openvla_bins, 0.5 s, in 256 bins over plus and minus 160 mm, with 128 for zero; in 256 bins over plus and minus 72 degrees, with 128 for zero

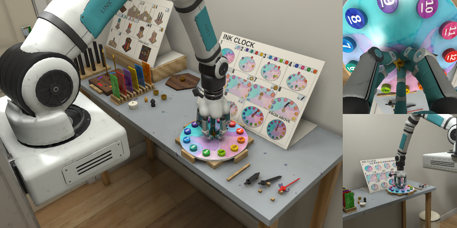R 143 66 1114, 7 83 55, 92 16 -36, 15, tips 0 -16 146, 13 -7 146, 10 11 146, -7 15 146, -16 -3 146. Base. Camera 721, -7 -83 -55

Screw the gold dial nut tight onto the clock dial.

129 128 128 130 159 149 1 128 128 128 128 131 128 127 129 129 125 126 128 129 124 129 128 128 128
